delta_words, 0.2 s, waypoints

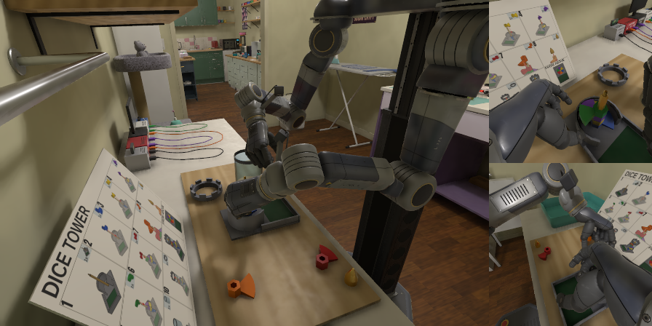R 83 335 622, 54 81 -23, -40 1 -92, 35, tips 15 12 124, 15 81 126, 6 43 74, -10 41 66, -21 39 60. L -15 390 524, 2 86 52, 100 0 -3, 35, tips 15 -12 124, 15 -81 126, 6 -44 70, -10 -41 61, -22 -39 55. Base. Camera 502, -2 46 89, 100 4 0

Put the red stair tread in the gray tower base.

R right 16 down 21 near 46 ccw 9 tipleft 1 open 1t500500500i500500500m500500500l500500500 L left 12 down 7 near 46 tipnear 5 cw 13 tipleft 1 open 1t500500500i500500500m499500504r500500503l501500503 B500500500
